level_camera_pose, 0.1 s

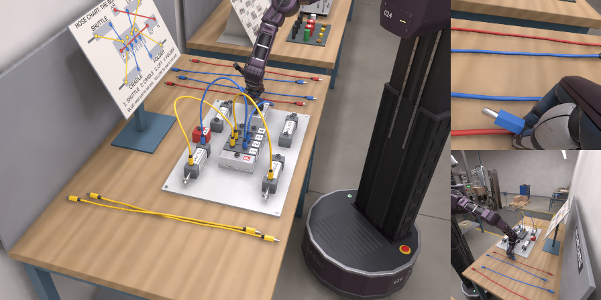R 77 962 1514, -43 87 22, 65 14 75, 0, tips 11 35 106, 14 44 106, 5 36 62, -8 34 55, -18 33 50. Base. Camera 1839, 0 64 77, 100 1 0
R519741628457587522565514575000t500500500i500500500m500500500r500500500l500500500 B500500500

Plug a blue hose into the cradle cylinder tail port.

R519738629t504523490i504479490m500500498r500500498l500500498
